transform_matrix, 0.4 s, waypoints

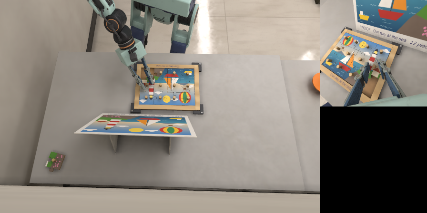R 405 101 42, 27 48 -84, 87 -49 0, 30. Base. Camera 775 331 895, -32 -15 -94, -39 92 -1
matrix: 0.409 0.871 0.271 0.405 0.730 -0.491 0.475 0.101 0.547 0.003 -0.837 0.042; gripper: 0.030
base: 0.000 0.000 0.000

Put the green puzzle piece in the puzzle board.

matrix: 0.429 0.858 0.284 0.407 0.719 -0.514 0.468 0.092 0.547 0.003 -0.837 0.072; gripper: 0.034
